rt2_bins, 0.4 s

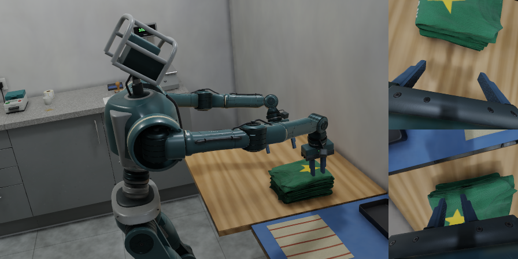R 645 -106 119, 5 7 -100, -100 -2 -5, 30. L 604 158 105, 0 -49 -87, -100 0 1, 109. Base. Camera -27 -1456 970, 15 91 -39, 97 -20 -11

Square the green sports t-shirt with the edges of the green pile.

0 129 129 128 127 129 128 192 128 128 128 128 128 128 2 128 128 128
